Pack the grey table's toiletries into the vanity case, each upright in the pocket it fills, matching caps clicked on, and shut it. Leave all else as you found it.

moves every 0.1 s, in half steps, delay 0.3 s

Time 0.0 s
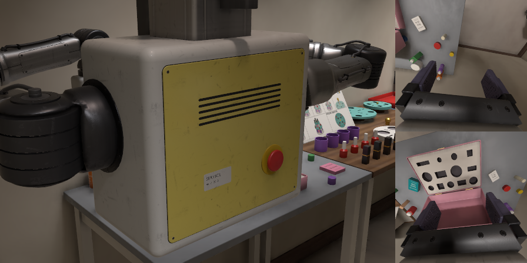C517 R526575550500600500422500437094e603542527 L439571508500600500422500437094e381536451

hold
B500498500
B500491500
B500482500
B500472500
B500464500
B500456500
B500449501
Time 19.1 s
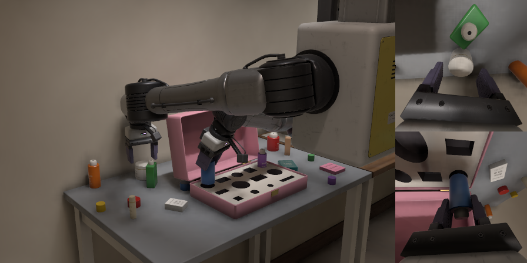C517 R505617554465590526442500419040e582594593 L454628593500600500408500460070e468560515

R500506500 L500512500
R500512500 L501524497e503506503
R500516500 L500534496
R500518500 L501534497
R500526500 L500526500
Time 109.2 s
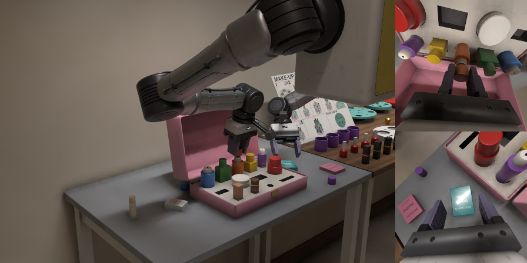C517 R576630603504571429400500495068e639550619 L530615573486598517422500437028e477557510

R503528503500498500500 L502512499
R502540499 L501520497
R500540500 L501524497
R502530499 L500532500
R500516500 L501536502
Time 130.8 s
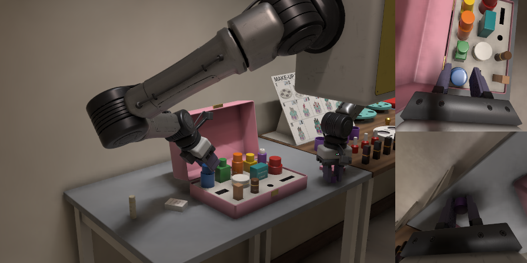C517 R607640575500600501401500484025e662549614 L509616554550577540563500422040e459555462

R386436531499466498500 L437528458505568485500
R382440533500464500500e401466526 L435544461504576483500
R379448536500464500500e399462522 L434558468502576484500
R379456536500466500500e400466513 L433564472501574485516
R392470531500472500500e412478504 L442564477498564488500
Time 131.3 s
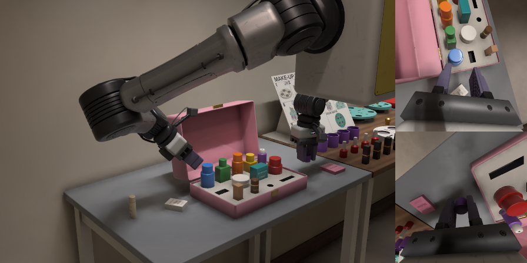C517 R584624581501600500407501463025e645542622 L496613545568571518526499404040e457552460

R411486524500478500500e426486498 L453558484497554493500
R446504516501486502500 L475548490497532497500
R481516505 L492532495
R502518499500500500500 L500522496
R503510497 L501510497501502502500
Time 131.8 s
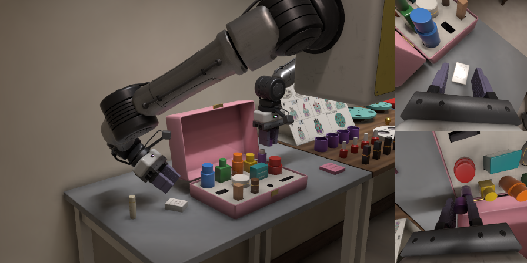C517 R555614590501600500421501439025e621535624 L481628538575561475468500405054e464559481

L499502503
hold
hold
hold
R500506500 L501512502
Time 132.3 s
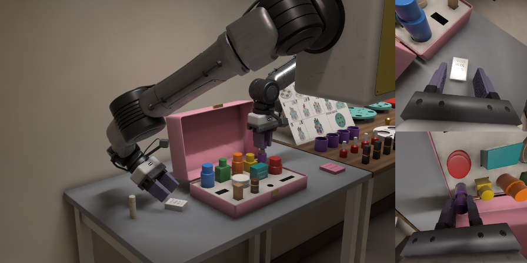C517 R552616590500600500422500437025e619536623 L480632537574561470463500407056e466561485

R498512501 L500524504500502500500
R498518501 L501532504
R500522500 L501530502
R500532500 L500522500
R500536500 L500514500
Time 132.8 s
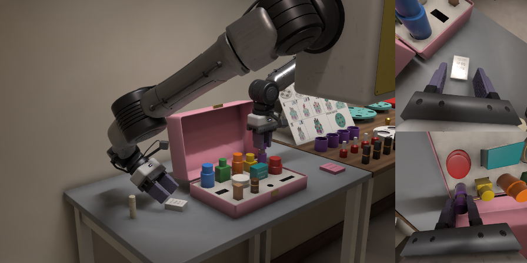C517 R552618590500600500422501437025e618537623 L480635538573561470462500407056e468562487

R502528499
hold
R504516499
R504504499
R504502499
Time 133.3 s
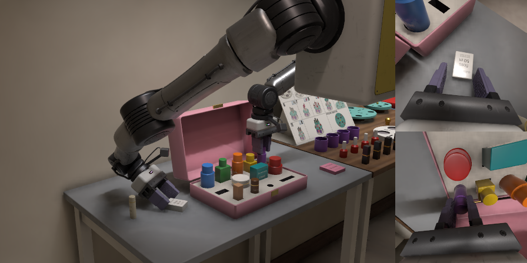C517 R552621591501600500422500437025e618539622 L480640539573561470462500408056e471565490

hold
hold
hold
R502502499500500500510 L502500499500500500476
R502502499500500500508
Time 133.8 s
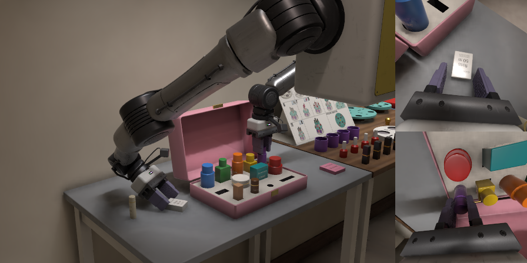C517 R552621590500600501422500437025e618539622 L480640538573561470462500408056e471565490

hold
hold
hold
hold
hold
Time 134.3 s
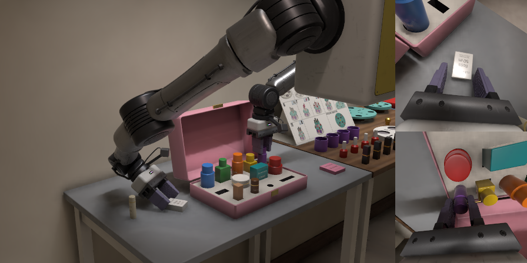C517 R552621590500600501422500437032e618539622 L480640538573561470462500408050e471565490

hold
R500496500 L500498500500500500492
R500484500 L500486500
R502472499499500498500e500480506 L500470500501500502500
R508460499494500496500e508472510 L508458499506504515500
R518456497491500493500e515468511 L521450498513510529500
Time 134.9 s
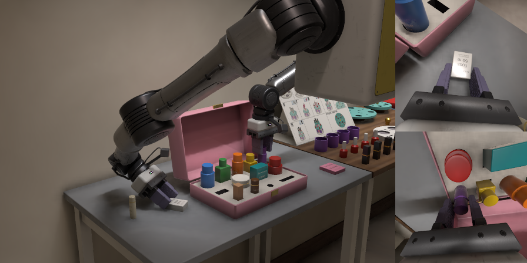C517 R552621590500600500422500437033e618539622 L480639538573561470462500408039e471565490

R541466501485500489500 L535446495520514540500
R564480505478500483500 L544446496524516546500
R589496513474502478500 L552448497529520553500
R605506517472502477500 L559450498536522559500
R618522523468502474500 L566454498540524560500
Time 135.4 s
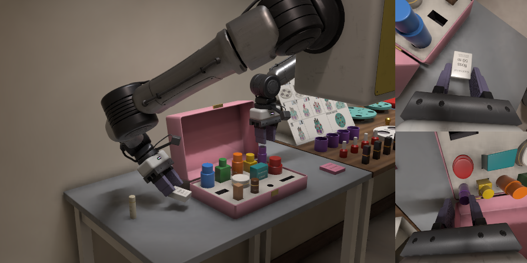C517 R556612590505600494422500437033e622533625 L484629538559576471456500410039e462556479

R622530528466502472540 L570462499545524560500e492482501
R619538531467502474540 L569474501546524557500
R614544533467504476540e554510490 L569484506548524557500
R606548530470504477540 L565496507549524554500
R595548530475502480536 L559506509549522550500
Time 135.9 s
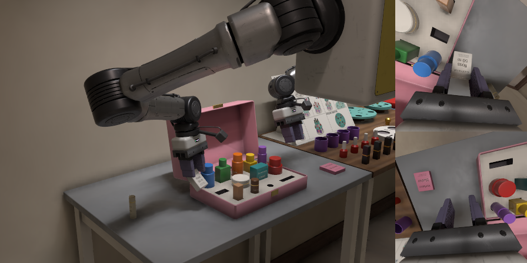C517 R583615595525592469421500438033e641533625 L499617537508599494440500420039e456547472

R578548525478500483500 L549514511546518540500
R559544520484502487500 L540518510538516532500
R533536513490500491500 L524520508525510520500e524532512
R513528506497500497500 L510522503e512514508
R501518502 L498516501e505506502
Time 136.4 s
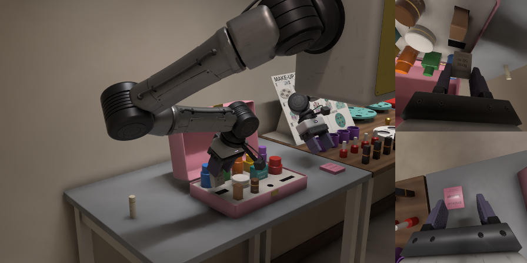C517 R609627603540575446420500440065e651537622 L515617539467587537426500433039e463558478

R498508501 L498510501
L500504500
hold
R498500501
hold
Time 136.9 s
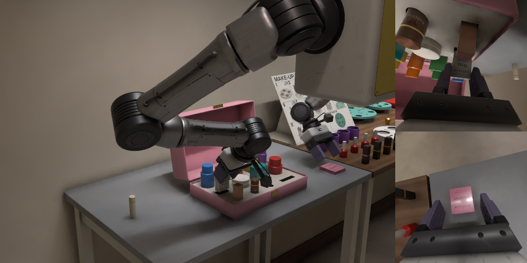C517 R613633605542571443419500441074e650541621 L518621539462579547423500437039e466563480

R500502500
R503510501 L500504500500502500500
R505520502 L498510501
R505528502 L497516499
R503532501 L500518500
R500524500 L502526499
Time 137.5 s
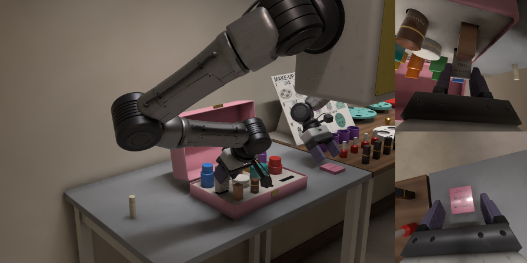C517 R614634605542571443419500441074e650542621 L518621540462579547422501437039e466563480

R500514500 L500534500
R500506500 L500534500e509510501
L500522500e506504504
L500510500
hold
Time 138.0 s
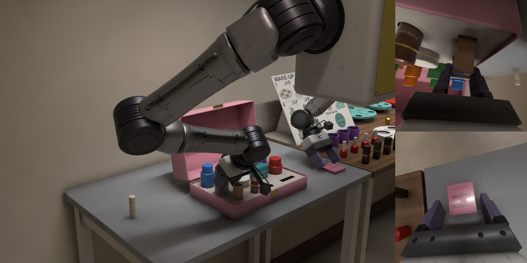C517 R614640605542571443419500441074e648546620 L517627540462579547422500437039e468565479

hold
L500500500500500500500
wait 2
L500500500
R500500500500500500476 L500500500500500500510
L500500500500500500508
hold
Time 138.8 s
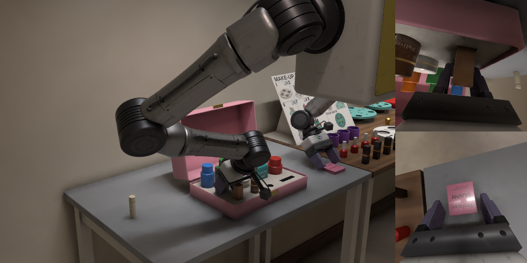C517 R614640605542571443419500441074e647546620 L518630540462579548422500437039e468566479

hold
hold
hold
hold
R500490500 L500492500
R500476500500500500492 L498482501
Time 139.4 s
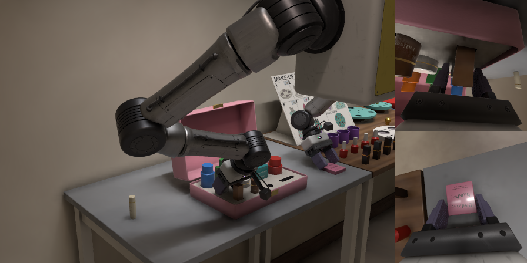C517 R614640605542571443419500441057e647546620 L518630540462579548422500437047e468566479

R487462490512500508500 L488470492497500497500
R470454471532498522500 L471460479491502493500
R446448450548498535500 L442458467484502487500e449432456
R431446432557498542500 L413464463478500483500e440412439
R419446424561498547500 L388474466473500480500e442402428
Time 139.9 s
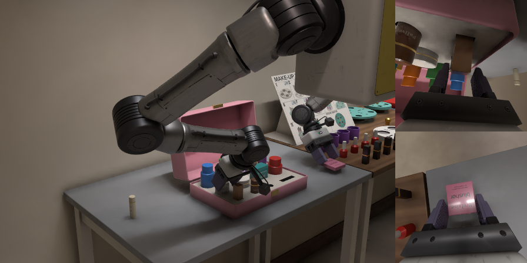C517 R613635604539576448420501441057e650543620 L516625539463581546422500437047e467564478

R414448415562498549500 L376482468471500479487e453404424
R412454412562498549500 L373490470470498477500e465412432
R410460410562496549500 L371498471469498475500e475422447
R409472415562498549500 L371506472471498475500
R413484418561498552500 L374510474472498478500
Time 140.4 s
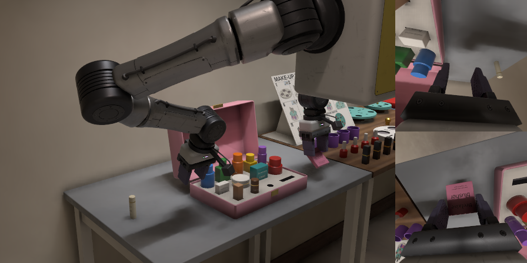C517 R594621586505600496421501439057e657535621 L491618530478593528422500438047e453543462

R424500426557498549500 L388516477476500482500
R440510439553498544500e407602437 L405520481481500484500
R461516461540500532500 L438522490487500488500
R481520484 L473524496
R497518499 L498520501
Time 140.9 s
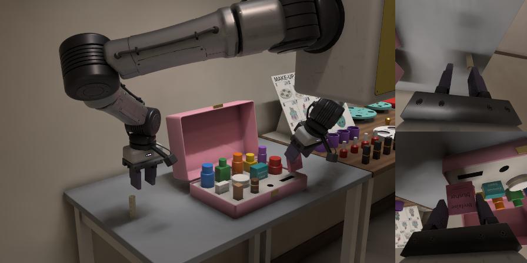C517 R573617565464582545422500438057e634560614 L460620523496600505422500437034e450529454

R503510503 L504512500
R501504502
hold
L500500500
hold
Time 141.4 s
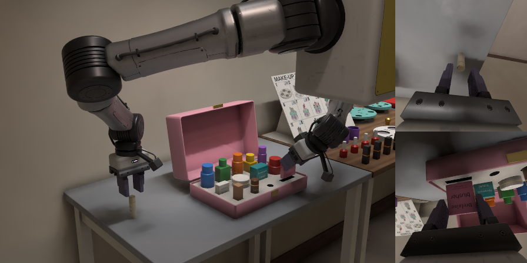C517 R570620561456571555422500438057e626569607 L454624522500600501422501437034e450531455

hold
R500504500501498502500 L500510500
R499510503 L500522500
R501514502 L503534501
R501516502 L501540502
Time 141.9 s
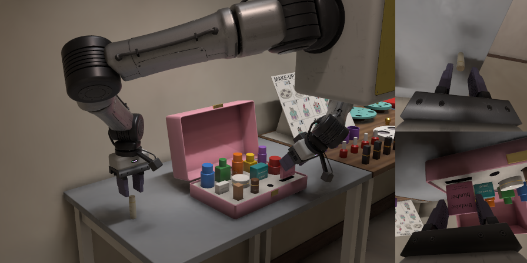C517 R569620561456571555422500437057e626569607 L454624522500600501422500437034e450531455

R500524500 L500536500e503514518
R500532500 L499522498
R498532501e495506493 L500508500
R500524500
R500512500
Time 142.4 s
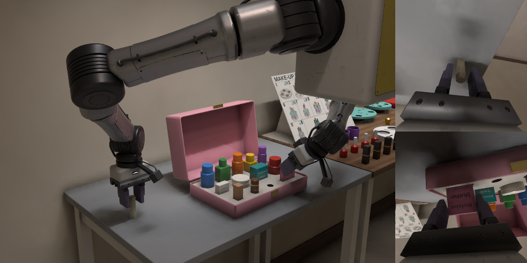C517 R569625562455571555422500437057e627570606 L454633522500600500422500437034e451535459

hold
R500502500
hold
R500500500
hold
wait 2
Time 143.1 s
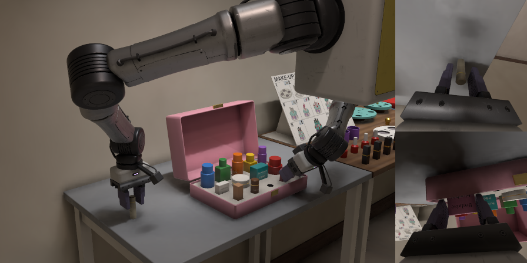C517 R569629562455571555422500437057e626571605 L454634522500600501422500437034e451535459

hold
R500500500500500500510 L500500500500500500476
R500500500500500500508
hold
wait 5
R500494500 L500494500
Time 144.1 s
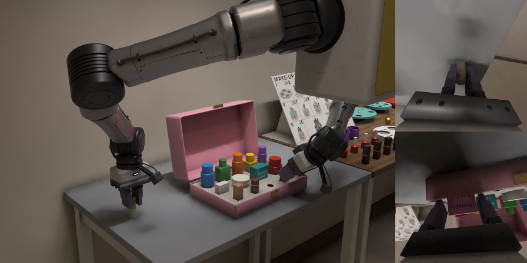C517 R569629562455571555422500437065e626571605 L454634522500600501422500437017e451535459

R500480500 L500482500
R495460504497500497500 L508466503
R485438512493500492500e492468524 L524456508
R468422523487500488500e481452535 L546450514
R449414530481502484500e471440541 L565446520
